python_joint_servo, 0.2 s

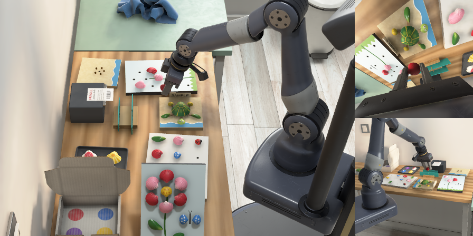R joints -4 24 100 0 37 -17, 517 31 920, 33 2 -94, -34 93 -10, 33. Torso joints 445. Camera -189 1253 2230, 33 -61 -72, -86 -51 4
arm.servo_j([-0.069, 0.423, 1.742, -0.009, 0.639, -0.293])
arm.gripper.move(0.033)
torso.move(0.445)

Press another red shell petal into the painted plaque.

arm.servo_j([-0.038, 0.465, 1.685, -0.008, 0.655, -0.484])
arm.gripper.move(0.023)
